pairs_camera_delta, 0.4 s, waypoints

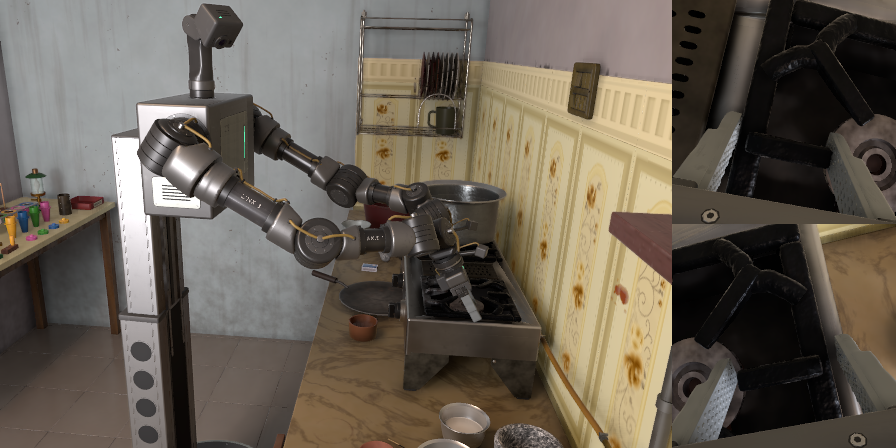R 334 205 1374, 48 85 21, -10 29 -95, 75. L 350 156 1529, 47 85 23, -9 31 -95, 64. Base. Camera 1611, 2 -95 -30

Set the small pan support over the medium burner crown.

R: position x=-2 y=-1 z=-3 rotation rx=+0.5 ry=-0.1 rz=+0.2 grip=+1 | L: position x=-2 y=-4 z=-1 rotation rx=-0.6 ry=+0.1 rz=+0.4 grip=+13 | base forward=+0 left=+0 turn_left=+0.0
